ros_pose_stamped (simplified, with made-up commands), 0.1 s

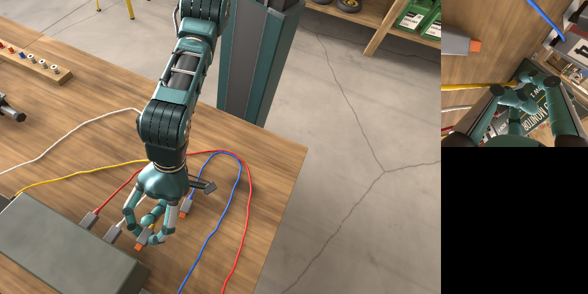R 560 259 924, 69 22 -69, 66 21 72, 26, tips 0 29 106, 16 9 151, -14 8 149. Base. Camera 582 430 1455, -43 -32 -84, -67 74 6
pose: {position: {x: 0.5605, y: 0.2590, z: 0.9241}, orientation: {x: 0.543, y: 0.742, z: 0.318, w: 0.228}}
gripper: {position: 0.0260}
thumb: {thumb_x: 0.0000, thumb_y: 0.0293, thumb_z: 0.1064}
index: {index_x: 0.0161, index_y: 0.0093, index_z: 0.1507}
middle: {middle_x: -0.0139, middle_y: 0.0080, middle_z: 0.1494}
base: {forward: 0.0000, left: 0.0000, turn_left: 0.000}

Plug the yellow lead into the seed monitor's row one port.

pose: {position: {x: 0.5656, y: 0.2599, z: 0.9233}, orientation: {x: 0.544, y: 0.744, z: 0.316, w: 0.227}}
gripper: {position: 0.0115}
index: {index_x: -0.0088, index_y: -0.0056, index_z: 0.1330}
middle: {middle_x: 0.0099, middle_y: -0.0058, middle_z: 0.1309}
base: {forward: 0.0002, left: 0.0000, turn_left: 0.000}
